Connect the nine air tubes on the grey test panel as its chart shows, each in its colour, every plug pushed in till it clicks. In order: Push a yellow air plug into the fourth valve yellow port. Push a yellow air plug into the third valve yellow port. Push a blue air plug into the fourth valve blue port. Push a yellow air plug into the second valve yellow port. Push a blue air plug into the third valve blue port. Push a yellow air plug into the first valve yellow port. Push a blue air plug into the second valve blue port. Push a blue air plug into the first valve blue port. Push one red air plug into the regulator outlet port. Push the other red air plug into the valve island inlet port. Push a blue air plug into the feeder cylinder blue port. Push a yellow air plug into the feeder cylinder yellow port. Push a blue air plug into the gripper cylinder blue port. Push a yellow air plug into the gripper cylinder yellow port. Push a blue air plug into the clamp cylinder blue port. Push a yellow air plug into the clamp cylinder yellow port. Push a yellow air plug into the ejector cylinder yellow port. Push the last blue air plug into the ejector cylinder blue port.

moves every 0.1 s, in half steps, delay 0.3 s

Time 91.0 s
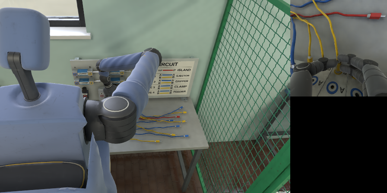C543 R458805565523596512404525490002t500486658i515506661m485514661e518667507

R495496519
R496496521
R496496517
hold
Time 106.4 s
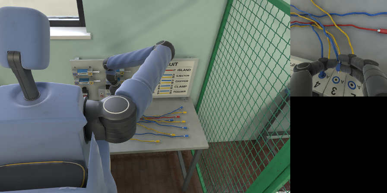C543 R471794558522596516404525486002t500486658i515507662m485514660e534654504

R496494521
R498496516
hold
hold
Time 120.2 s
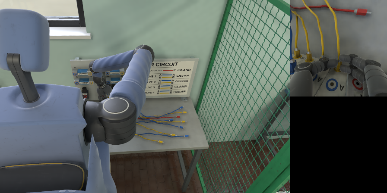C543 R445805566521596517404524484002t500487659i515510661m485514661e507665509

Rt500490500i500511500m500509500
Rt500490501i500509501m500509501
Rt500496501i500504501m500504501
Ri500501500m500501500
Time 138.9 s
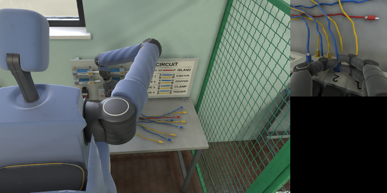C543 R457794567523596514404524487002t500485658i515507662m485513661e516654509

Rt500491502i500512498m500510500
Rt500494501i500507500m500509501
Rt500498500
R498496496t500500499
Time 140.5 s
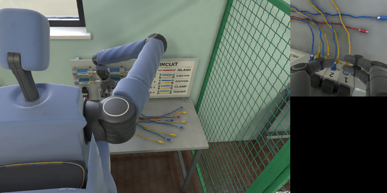C543 R453784556519597517406523475023t500477659i515522660m485522660e523646508

R480504458496466506500
R481506460496466506500
R482512462498466505500
R482516462498466505500
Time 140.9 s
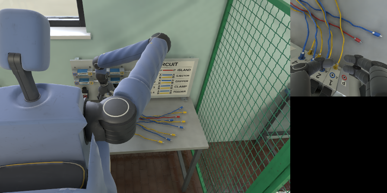C543 R449785547510598520415519450023t500477659i515522660m485522660e527644506

R481520465496466506500e517508495
R481522465495464504500
R482522466495464504500
R484524466495466504500
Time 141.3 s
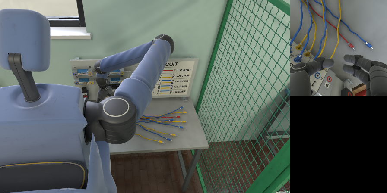C543 R445789539502598519431515429023t500477659i515522660m485522660e532646505

R484522466496466506500
R482522466496466506500
R484522466495466504500e502510499
R484524466494466502500
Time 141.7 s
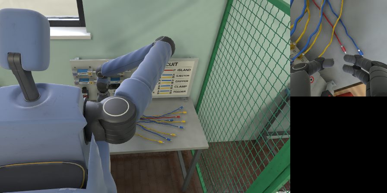C543 R441795532495599515452511413023t500477659i515522660m485522660e533648504

R482522466494466502500e497526499
R482524466494464502500e510542494
R482522468495466504500e510538494
R484524466494466502500e496526500
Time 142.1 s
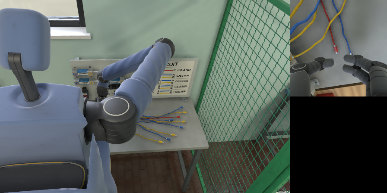C543 R438800524490599509477506403023t500477659i515522660m485522660e533650504

R482522466496466502500
R481520471496470502500
R486516476496476500500
R490510480497482499500
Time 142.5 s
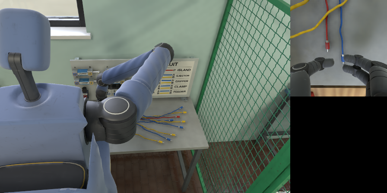C543 R434806517487599502504502400023t500477659i515522660m485522660e533657504

R495504487498490501500
R498500494
R500498500500500500500
hold
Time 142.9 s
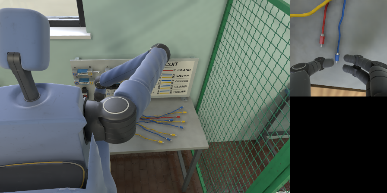C543 R431810512487599497521500402023t500477659i515522660m485522660e529659505

R497496499
hold
hold
R497498499
hold
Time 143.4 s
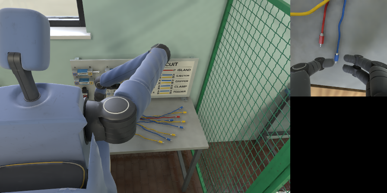C543 R431810512486599496522500402023t500477659i515522660m485522660e529659505

hold
R496510500
R494522500
R493530503502502499500e496542495
R493534503e506558489
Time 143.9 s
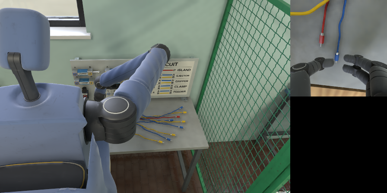C543 R431810512486599497522500402023t500477659i515522660m485522660e528659505

R496534500
R498526496
R499522498
R499520498
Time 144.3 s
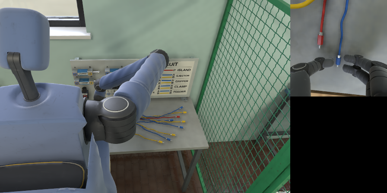C543 R430818513487599497521500402023t500477659i515522660m485522660e528667504

hold
R497502499i500500501
hold
Ri500500502
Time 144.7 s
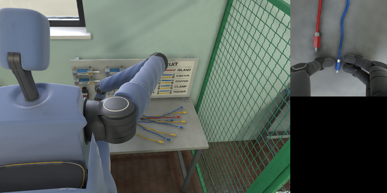C543 R430823513487599497521500402022t500477659i515522659m485522660e527672503

Rt500504500i500497502m500496500
R499500498t500505500m500495500
R500498500i500496501m500495500
R500498500t500503500i500496501m500495500
Rt500503500i500496501m500495500
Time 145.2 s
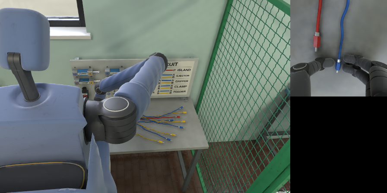C543 R430823513487599497521500402019t500479659i515520659m485520660e527672504

Rt500503500i500496501m500495500
Rt500499500i500496501m500499500
Ri500496501m500501500
Ri500496501
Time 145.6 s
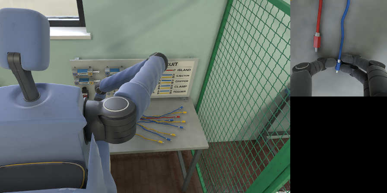C543 R430823513487599497521500402009t500483659i515516659m485514660e527672503

R499500498i500495501
hold
Ri500495501
Ri500499501
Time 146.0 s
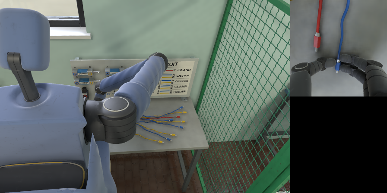C543 R430822513487599497521500402009t500481659i515512660m485515660e527672503

Rt500505498i500498499m500497499
hold
hold
R499482498
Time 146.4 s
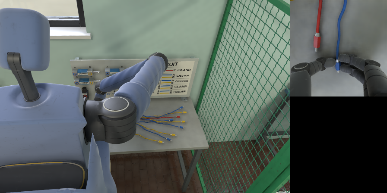C543 R430822513487599497521500402008t500481659i515509660m485515660e527672503

R499460498500502500500
R499438498t500504498m500497498
R500426500500502500500i500496498m500496498e518454501
R502422504500508500500t500505498e522450500
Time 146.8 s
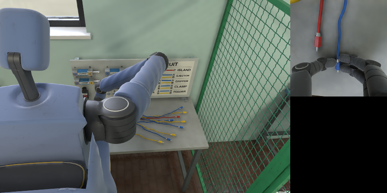C543 R430820514487599497521500402006t500483658i515510660m485514660e528671503

R504426509502516499500m500496498e523458497
R507444517504526500500t500505498i500495498m500495498e527472493
R511462521504532500500t500506497i500494497
R512476523504534498500
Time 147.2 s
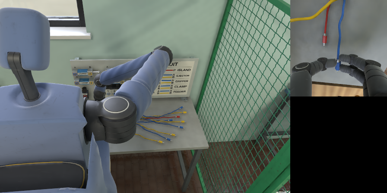C543 R431804514486599499515501401005t500484658i515510660m485514660e532661503

R511484521506536498500t500507497i500493496m500494497
R513486521506536498500
R512484523506536498500t500508496i500492496m500493497
R512484523506536498500
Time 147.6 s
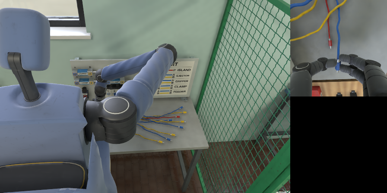C543 R434797520487599506491505401005t500484658i515510661m485513660e537657502

R513484521505536496500t500509495m500492496
R511484521505536496500i500491495e491496504
R512484523507536495500e487494505
R512484523505534496500t500510494i500490494m500491495e489496505
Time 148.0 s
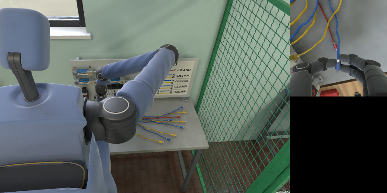C543 R437794525490599513463508407004t500484658i515509661m485513661e539657501

R512484523505534496500e489498505
R511486521505536496500e483496507
R511486521504536494500t500512494i500489494m500490495e480498508
R512484523504536494500
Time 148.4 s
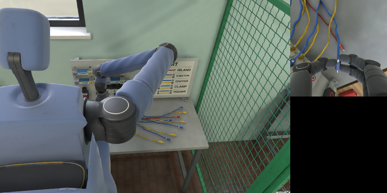C543 R440791531497598518440513421004t500484658i515509661m485513660e537656502

R510484524504534494500t500513493i500489493m500489494
R512484523504534494500
R512484523503536492500t500514492i500487493m500487493
R511486521501536493500
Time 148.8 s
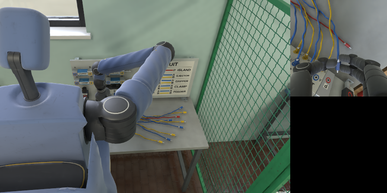C543 R443788537505598521421517442004t500485659i515509661m485513661e534655504

R506492519501536493500e459486515
R504506514501534493500t500515491i500486492m500486493e445478519
R501518513501532493500e452494516
R496530526502522495500t500516490i500485491m500485492e461522510
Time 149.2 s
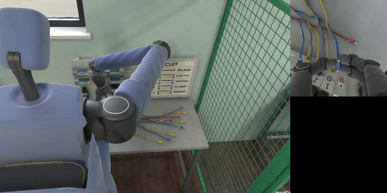C543 R446786542515597519408521466003t500485659i515509661m485513661e528655505

R494534542501510497500t500517489e468528507
R495522545i500485490m500485491
R495508535t500518489i500484490m500484491
R496496517
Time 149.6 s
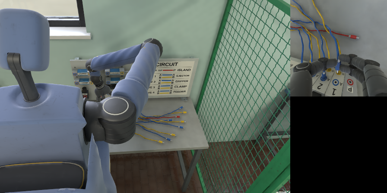C543 R446791548522596516404524485003t500485659i515509661m485513661e518654508

Rt500517489i500485490m500485491
Rt500514491i500487492m500487493
hold
hold
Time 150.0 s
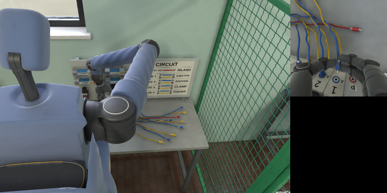C543 R446793555522596516404525485003t500485659i515509661m485513661e514656509

hold
R499500498
hold
hold
hold
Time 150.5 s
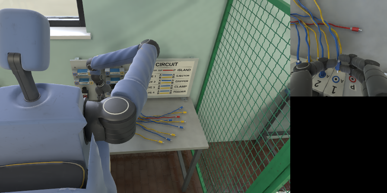C543 R446793554522596516404525485003t500485659i515509661m485513661e514656509

R496496512498504501500
R497496529498506501500
R496496532497504499500
R494496528497504499500
R494496522500502500500
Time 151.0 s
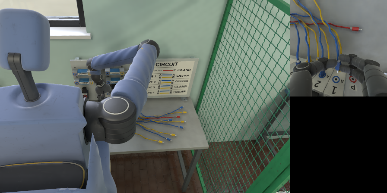C543 R446794556522596515404524486003t500485659i515509661m485513661e514656509

R498496516
R499496507
R499496503t500516490i500485491m500485492
Rt500518489i500484490m500484491
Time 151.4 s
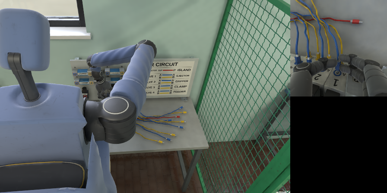C543 R445794562523597513404524489003t500485659i515509661m485513661e510657510

Rt500519488i500482489m500482490
Rt500519487
R498496510
R496496517
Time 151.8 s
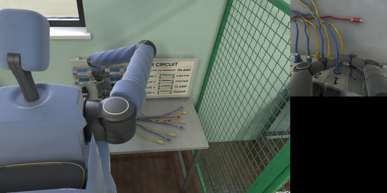C543 R445794563523597513404524488003t500485659i515509662m485513661e510658510

R497496519
R496496521e484498502
R497496519
hold
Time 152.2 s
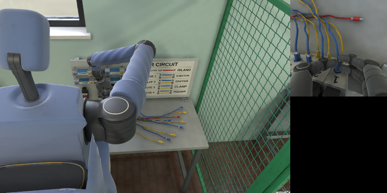C543 R445794565523597513404524488003t500485659i515509662m485513661e509658510

hold
R500496504t500517489i500485490m500485491
R499496498t500508495i500496495m500494495
R500496496t500496500i500509498m500505498
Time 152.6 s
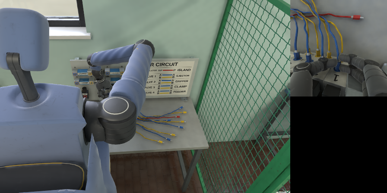C543 R445794566523597513404524488003t500485659i515509662m485513661e507657510

Rt500491501i500513498m500509499
Rt500490502i500512499m500509500
Rt500493500i500507500m500508501
Rt500498499i500502500m500506500
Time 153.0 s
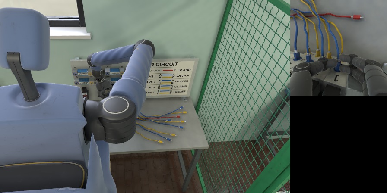C543 R445794566523596514404524488005t500485658i515512661m485514660e508657510

Rt500501499m500504500
R497494497m500499500
R495482489
R495468478m500497500
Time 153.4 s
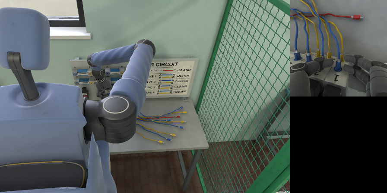C543 R445794566523596514404524488025t500476659i515522660m485523660e508657510

R503458471500504500500
R517454467500508500500
R547468472499518503500
R576486479500526504500e572498481
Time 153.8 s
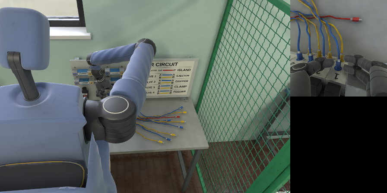C543 R445790563522596514404524488023t500477659i515522660m485523660e510655510

R595496484500530504500e581500477
R600498486500532504500e584504472
R600500484500532504500e586510466
R599494487502532504500e584504463
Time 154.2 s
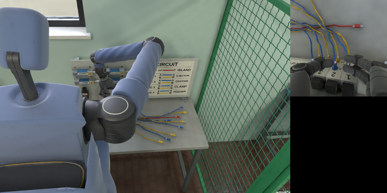C543 R455784558522597511402522501023t500477659i515522660m485522660e523651507

R599504483502532504500e578508463
R598504485502532504500
R600508484502532504500
R599510487503532503500
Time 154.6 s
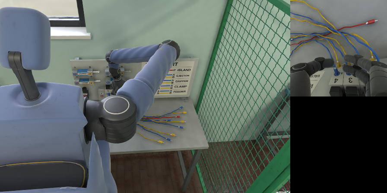C543 R478784555520598507405518525023t500477659i515522660m485522660e542651500

R598518485503532503500e566514455
R596520486503532503500e561514455
R596524486503532503500e559516454
R595526484503532503500e556520453
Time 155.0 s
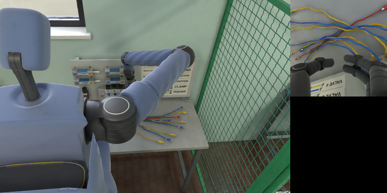C543 R500787553519598504414515549023t500477659i515522660m485522660e560653491

R593524485505532502500e551518455
R593524485505532502500e550512453
R595526484505530502500e547516452
R596526486505530502500e544516454
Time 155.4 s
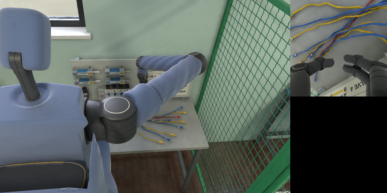C543 R523793550516599501428511569023t500477659i515522660m485522660e574656480

R596524486505532502500e537518459
R595526484505532502500e536518457
R595524484507532501500e530514464
R593524485506532500500
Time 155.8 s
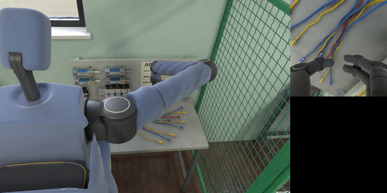C543 R544799548515599501447507585023t500477659i515522660m485522660e585658470

R587522485506528500500
R577520487506524500500
R558514489504520498500
R536506494504514498500
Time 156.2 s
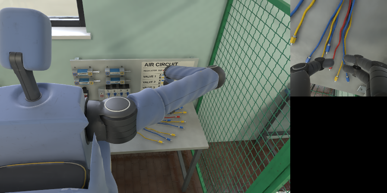C543 R566806545514599501470503595023t500477659i515522660m485522660e593661461

R517502495502506499500
hold
hold
hold
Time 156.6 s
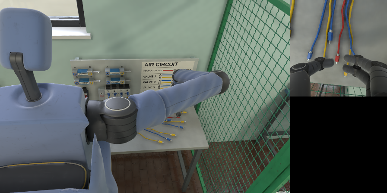C543 R580810544514599502485500599023t500477659i515522660m485522660e596663456

hold
hold
hold
R497494499
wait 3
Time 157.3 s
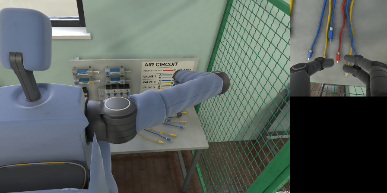C543 R581810543514599502486500599023t500477659i515522660m485522660e596664455

R498510496
R500524496
R501532497e485518515
R501534497e485518515
R498530496
